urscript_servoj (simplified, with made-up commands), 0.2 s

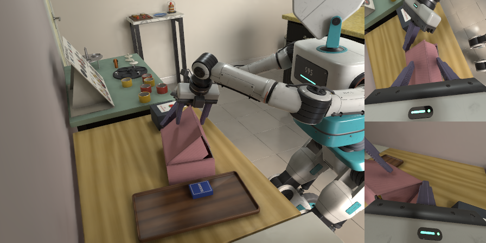R joints 62 29 -50 92 -134 57 27, 689 -70 94, 74 44 -52, 44 -89 -11, 0. L joints 102 18 -83 60 -73 81 -52, 604 23 145, 14 -43 -89, -98 6 -18, 76. Torso joints 210. Base. Camera 777 951 673, -13 -86 -49, -98 20 -8
right: servoj([1.0828, 0.5111, -0.8784, 1.6022, -2.3355, 1.0015, 0.4752])
right: rq_move(255)
left: servoj([1.7751, 0.3114, -1.4480, 1.0398, -1.2674, 1.4171, -0.9048])
left: rq_move(103)
set_torso([0.210])
set_base([0.000, 0.000, 0.0000])

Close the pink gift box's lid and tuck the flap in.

right: servoj([1.0824, 0.5074, -0.8867, 1.5912, -2.3265, 1.0085, 0.4657])
left: servoj([1.7653, 0.1936, -1.4473, 0.7824, -1.2193, 1.5240, -0.9980])
